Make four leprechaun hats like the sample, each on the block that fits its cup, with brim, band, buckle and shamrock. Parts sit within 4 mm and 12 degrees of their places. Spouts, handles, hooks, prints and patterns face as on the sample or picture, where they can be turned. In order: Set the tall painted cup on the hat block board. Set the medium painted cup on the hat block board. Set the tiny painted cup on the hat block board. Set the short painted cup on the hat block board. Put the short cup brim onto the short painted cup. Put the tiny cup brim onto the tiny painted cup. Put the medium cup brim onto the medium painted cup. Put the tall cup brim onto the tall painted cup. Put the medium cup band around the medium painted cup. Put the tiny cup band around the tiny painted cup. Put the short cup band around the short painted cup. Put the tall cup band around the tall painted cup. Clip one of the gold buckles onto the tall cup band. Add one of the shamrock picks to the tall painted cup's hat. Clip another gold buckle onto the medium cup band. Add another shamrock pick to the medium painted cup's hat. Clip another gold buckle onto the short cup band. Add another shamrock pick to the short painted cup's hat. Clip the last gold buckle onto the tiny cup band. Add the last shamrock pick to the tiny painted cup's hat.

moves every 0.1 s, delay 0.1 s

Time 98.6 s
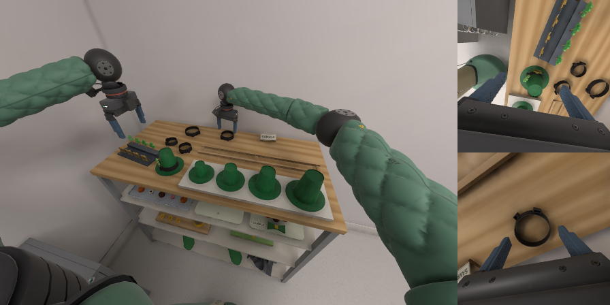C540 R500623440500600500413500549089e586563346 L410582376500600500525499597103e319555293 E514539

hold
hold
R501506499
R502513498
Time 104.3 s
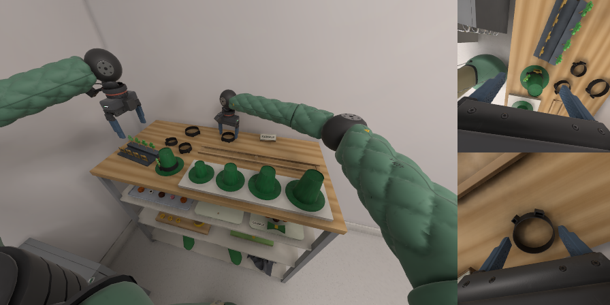C540 R502629436500600500412500547090e591566344 L410582376500600500526499597103e319555293 E514539

R501499499500500500500
R500498499500500500497
hold
R500498498500500500497
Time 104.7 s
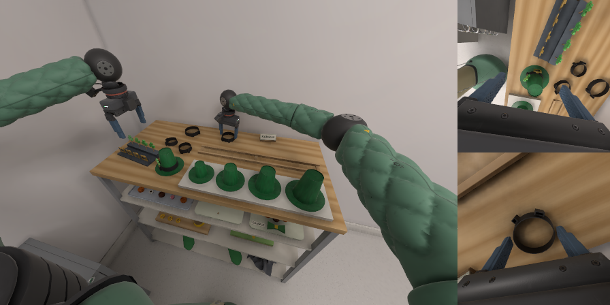C540 R502629436500600500412500547084e591566344 L410582376500600500526499597103e319555293 E514539

hold
R501498499500500500497
hold
R501498499500500500497
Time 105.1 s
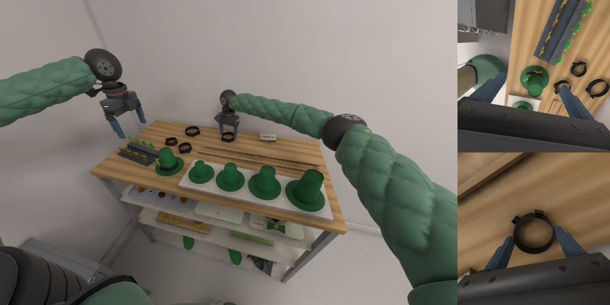C540 R502629435500600500412500547078e591566344 L410582376500600500525499597103e319555293 E514539

hold
hold
R500499498500500500497
hold
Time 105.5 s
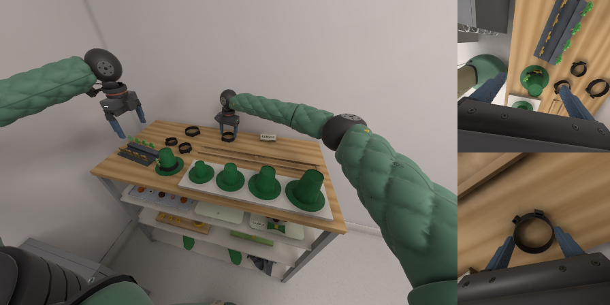C540 R502628436500600500412500547075e591566344 L410582376500600500526499597103e319555293 E514539

hold
R501499499501500500497
hold
hold
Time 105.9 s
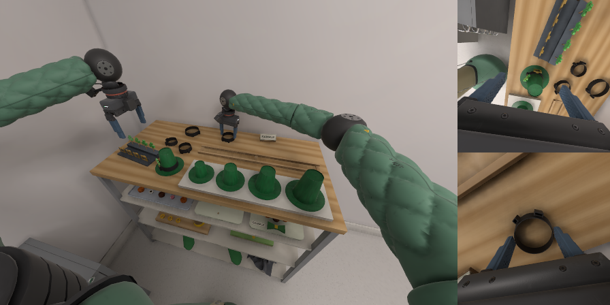C540 R502629435500600500412500547073e591566344 L410582376500600500526499597103e319555293 E514539

R501492498
R502485496
R505476487500498500500
R510471477500495500500
